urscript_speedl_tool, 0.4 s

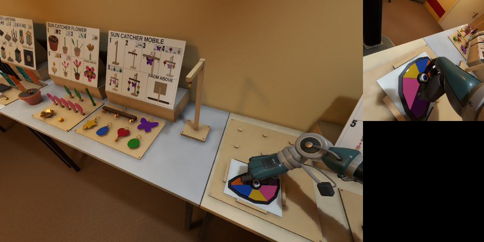R 257 534 225, 2 100 -2, -100 2 3, 18, tips 16 25 106, 17 69 107, 7 45 62, -10 43 56, -22 42 51. Base. Camera 543, 0 70 71, 100 0 0

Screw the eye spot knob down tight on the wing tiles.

speedl(in_tool([0.002, -0.003, 0.000, -0.01, 0.03, 1.51]), a=5)
rq_move(248)
set_thumb([0.000, 0.000, 0.000])
set_index([0.000, 0.000, 0.000])
set_middle([0.000, 0.000, 0.000])
set_ring([0.000, 0.000, 0.000])
set_little([0.000, 0.000, 0.000])
set_base([0.000, 0.000, 0.000])
